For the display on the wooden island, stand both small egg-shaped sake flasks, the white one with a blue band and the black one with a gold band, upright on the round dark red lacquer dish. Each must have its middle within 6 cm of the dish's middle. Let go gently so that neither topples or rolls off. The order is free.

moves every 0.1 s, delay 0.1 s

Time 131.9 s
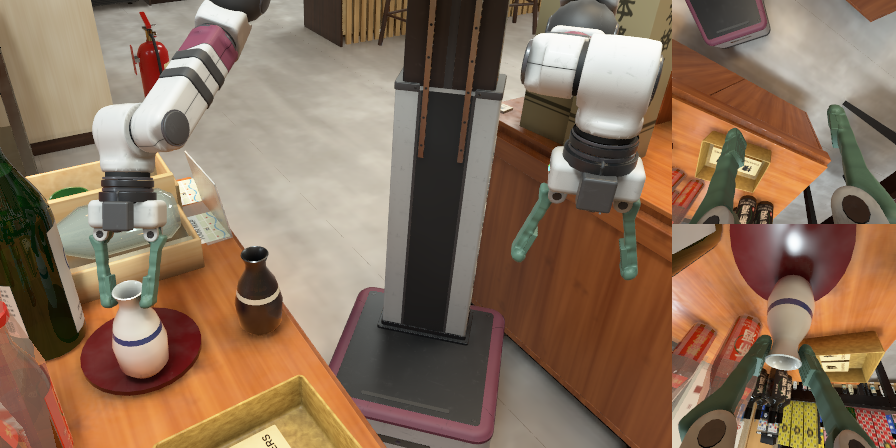C534 R433632400499586450600500498032e465550468 L565606388500600500596500472100e577560448

R500501501500500500524
Re500493493
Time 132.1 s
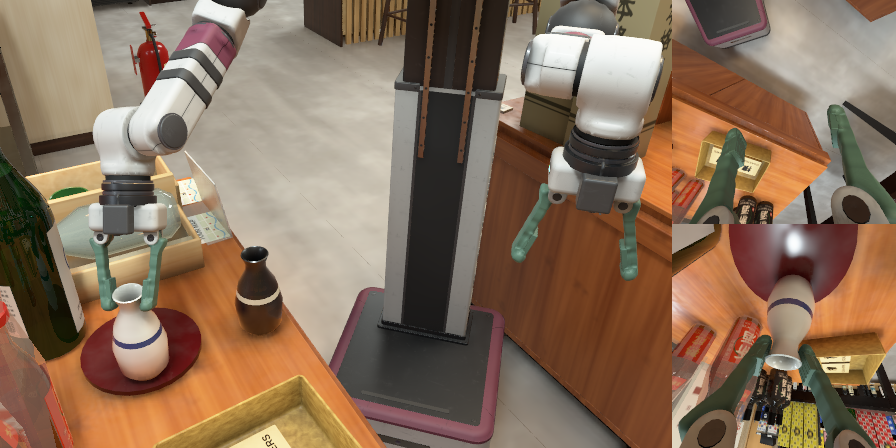C534 R433633400499586450600500498032e465548465 L565606388500600500596500472100e577560448

hold
hold
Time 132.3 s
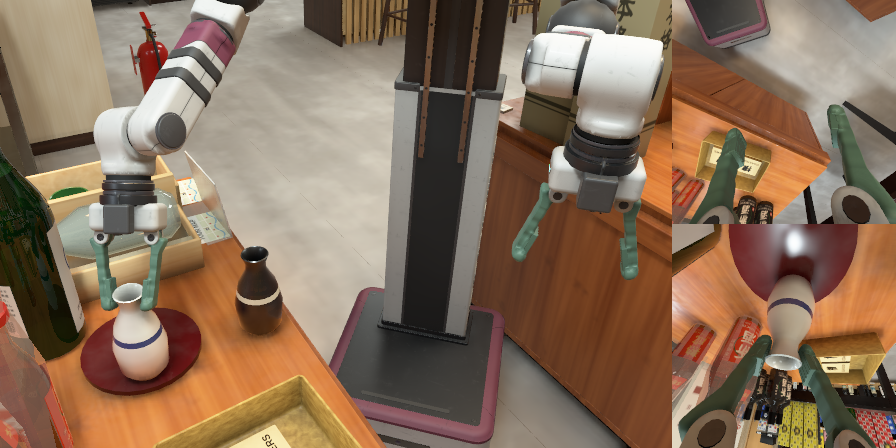C534 R433633400499586449600500498032e465546464 L565606389500600500596500472100e577560448

hold
hold
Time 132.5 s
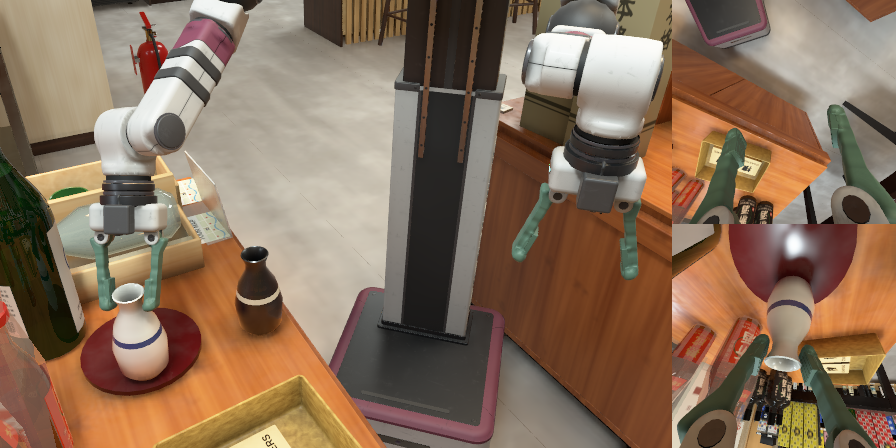C534 R433633400499586450600500498041e465546463 L565606388500600500596500472100e577560448

hold
hold
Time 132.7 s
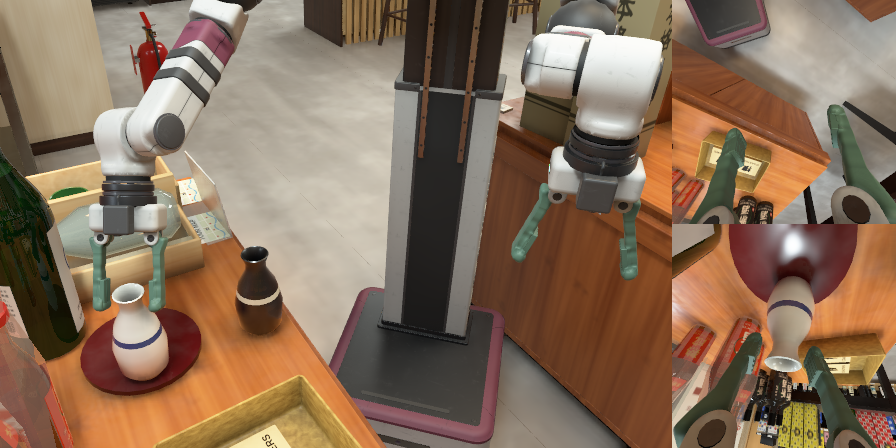C534 R433633400499586450600500498056e465546463 L565606388500600500596500472100e577560448

hold
hold
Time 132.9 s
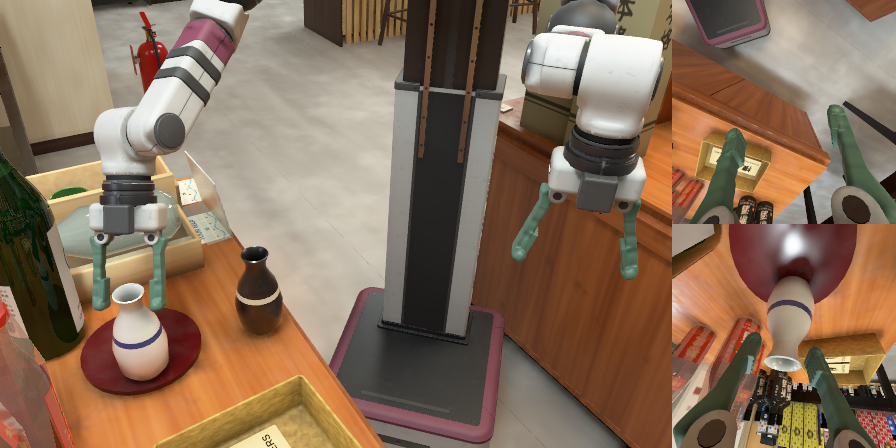C534 R433633400499586450600500498056e465546463 L565606388500600500596500472100e577560448

R501497500500500500516e501516518
R501492504
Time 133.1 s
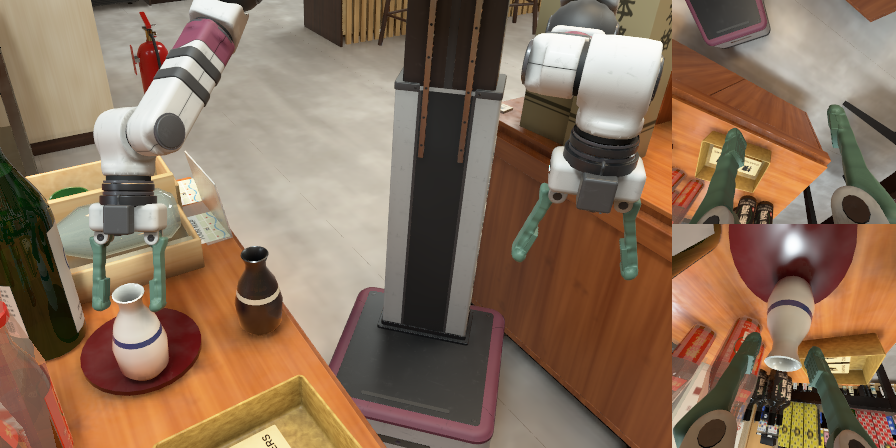C534 R433633400499586450600500498056e465546463 L565606388500600500596500472100e577560448

R500489509
R500488509
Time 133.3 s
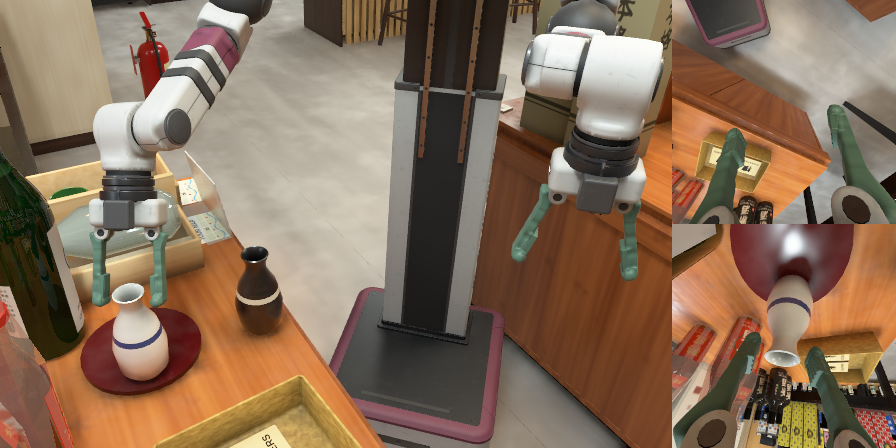C534 R433631401499587450600500498059e466552471 L565606388500600500596500472100e577560448

R502489508
R510486515500497500500
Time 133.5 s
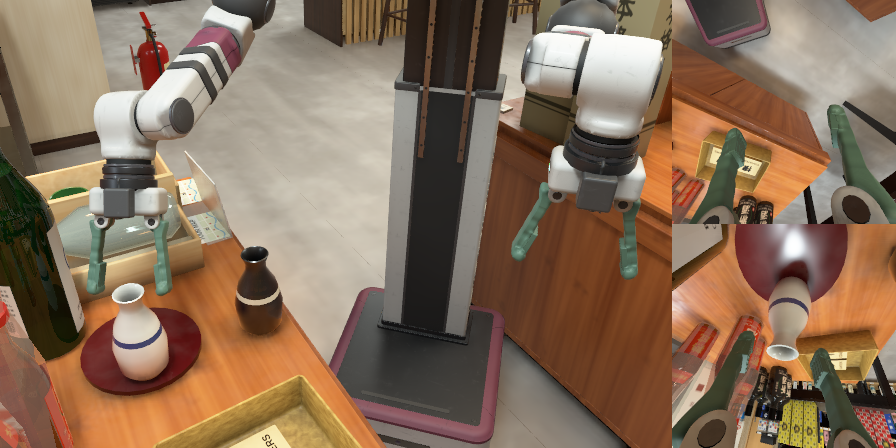C534 R433628403499587450600500498072e466556476 L565606389500600500596500472100e577560448

R519482524500495500500
R529486529500493500500
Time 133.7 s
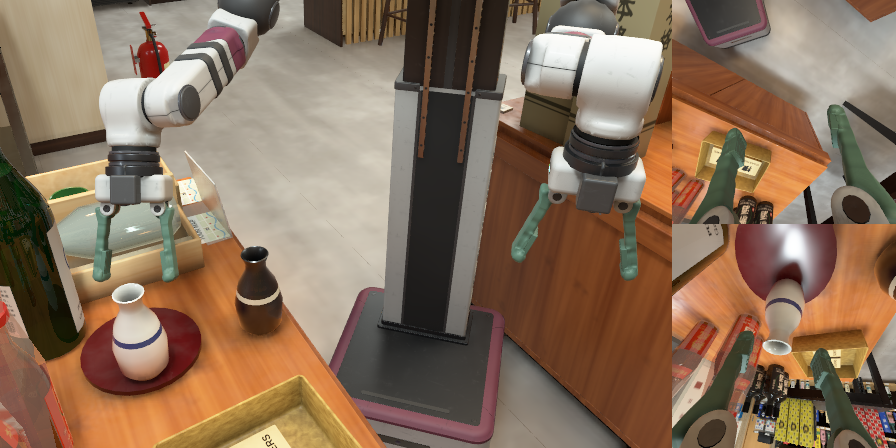C534 R436625407500587450600500501072e467560483 L565607388500600500596500472100e577560448

R538495530500491500500
R542502529500490500500
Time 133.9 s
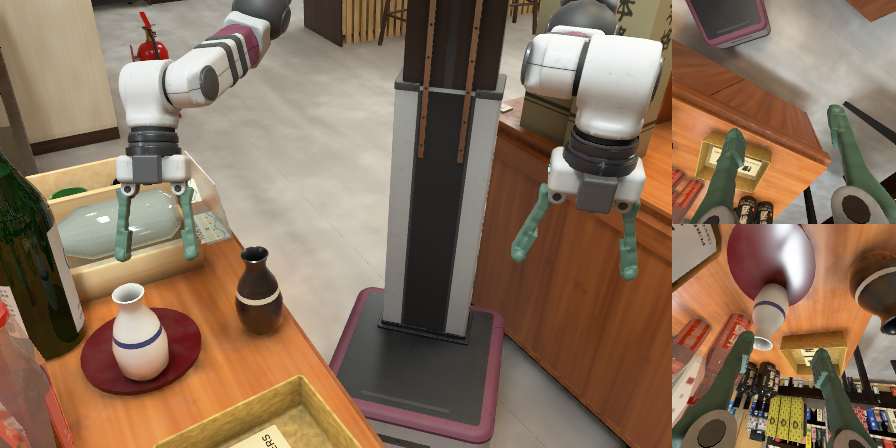C534 R443622414503587450600501506072e470564492 L565606388500600500596500472100e577560448

R543504528500489499500
R541504526500489499500
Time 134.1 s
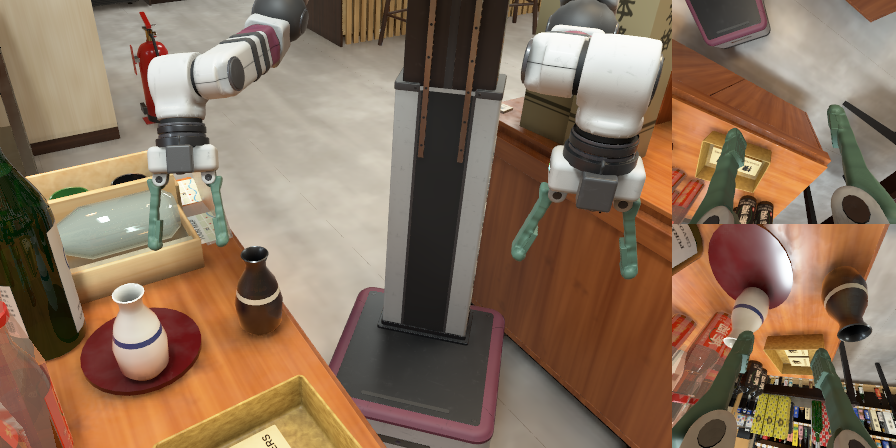C534 R452622420506587450599501514072e476568500 L565606389500600500596500472100e577560448

R537504524500491499500
R530504519500492499500
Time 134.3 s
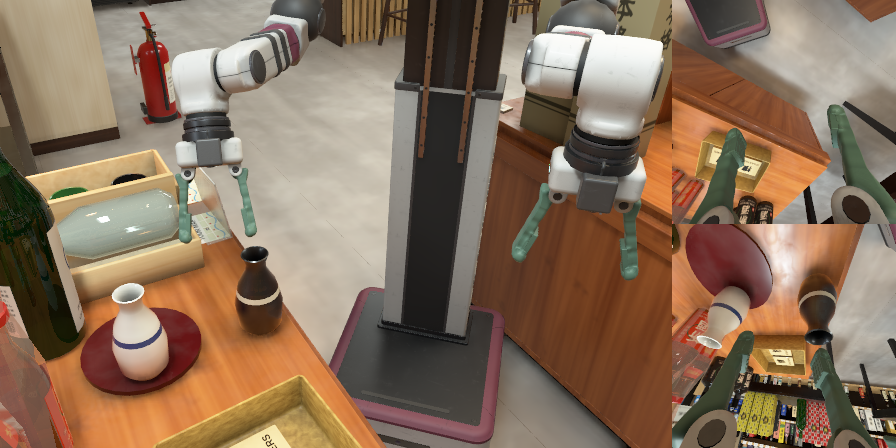C534 R460623426510587451598500521072e483570505 L565606388500600500596500472100e577560448

R522503514500494500500
R513502508500497500500
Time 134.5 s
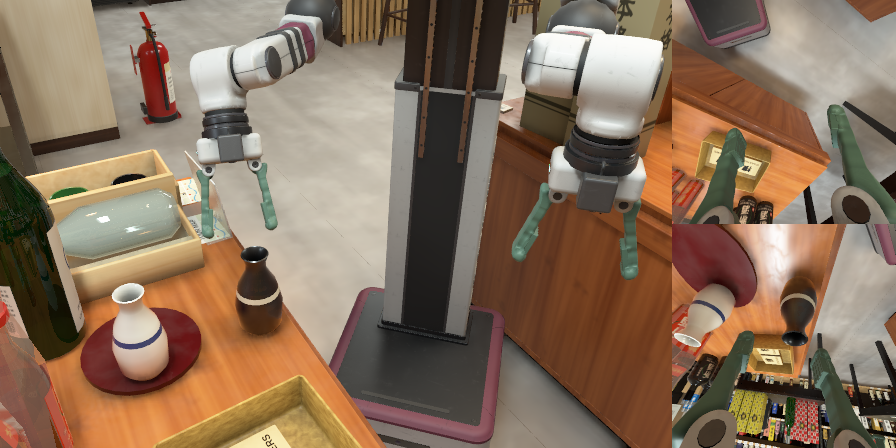C534 R466624430513586451597500526072e488570509 L565606389500600500596500472100e577560448

hold
hold
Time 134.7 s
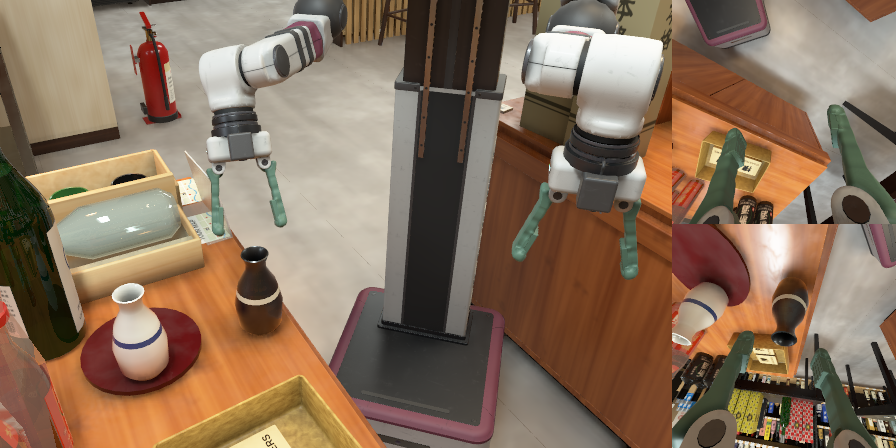C534 R469624431513586452596501527072e492571511 L565606389500600500596500472100e577560448

R500500500
hold
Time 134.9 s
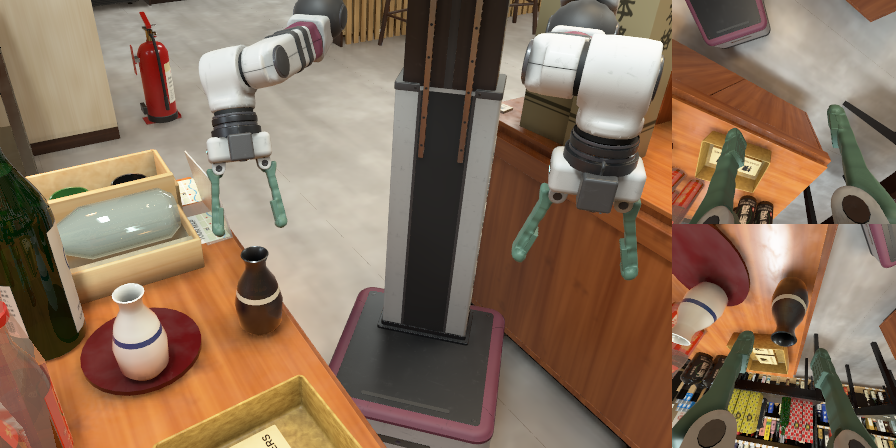C534 R468624431514586452596500528072e492571511 L565606388500600500596500472100e577560448

R501508497
R503518490500500500488
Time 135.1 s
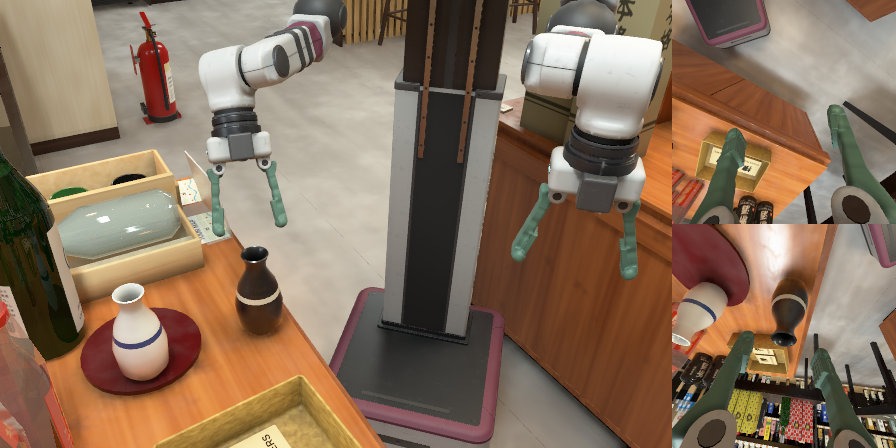C534 R469624431514586452596500528072e492571511 L565606388500600500596500472100e577560448

R503523487
R503522487500500500460
